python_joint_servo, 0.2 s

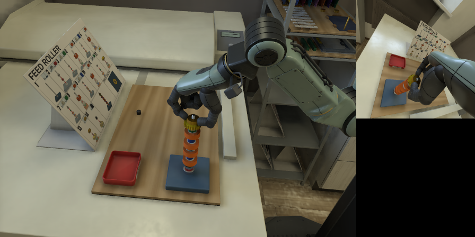R joints -8 10 121 -25 -102 32, 578 2 216, -1 0 -100, 82 -57 -1, 14, tips 23 33 129, 23 78 131, 8 54 76, -14 51 67. Torso joints 830. Base. Camera 660 531 663, -7 -77 -64, -100 6 3
arm.servo_j([-0.144, 0.179, 2.112, -0.432, -1.776, 0.553])
arm.gripper.move(0.014)
arm.move_thumb(0.023, 0.033, 0.129)
arm.move_index(0.023, 0.078, 0.131)
arm.move_middle(0.008, 0.054, 0.076)
arm.move_ring(-0.014, 0.051, 0.067)
torso.move(0.830)
base.move(0.000, 0.000, 0.000)

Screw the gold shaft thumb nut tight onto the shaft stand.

arm.servo_j([-0.036, 0.141, 2.160, -0.177, -1.674, 0.225])
arm.gripper.move(0.016)
arm.move_thumb(0.023, 0.031, 0.129)
arm.move_index(0.023, 0.080, 0.131)
